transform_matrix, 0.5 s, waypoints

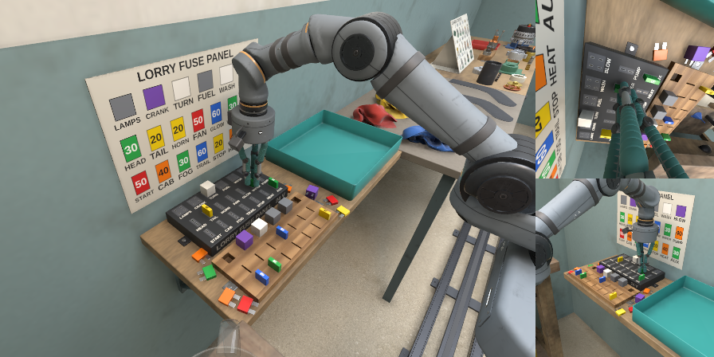R 691 60 56, 0 1 -100, -49 -87 -1, 11. Base. Camera 265 519 542, 50 -62 -61, -76 -65 3
matrix: 0.873 -0.488 0.003 0.691 -0.488 -0.873 0.007 0.060 -0.001 -0.008 -1.000 0.056; gripper: 0.011
base: 0.000 0.000 0.000

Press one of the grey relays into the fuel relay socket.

matrix: 0.873 -0.487 0.010 0.691 -0.487 -0.873 0.012 0.060 0.003 -0.015 -1.000 0.056; gripper: 0.026
